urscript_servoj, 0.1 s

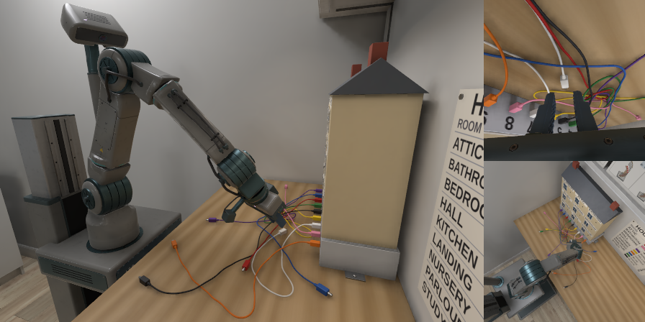R joints 13 21 9 114 51 39 -100, 575 72 933, 33 51 -80, -83 56 1, 23. Torso joints 435. Base. Camera 680 -521 1268, -31 91 -26, 95 32 -2
servoj([0.2277, 0.3585, 0.1594, 1.9899, 0.8964, 0.6736, -1.7501])
rq_move(202)
set_torso([0.435])
set_base([0.000, 0.000, 0.0000])

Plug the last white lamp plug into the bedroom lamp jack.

servoj([0.2235, 0.4023, 0.1802, 1.9949, 0.9247, 0.6275, -1.7943])
set_base([0.000, 0.000, -0.0002])
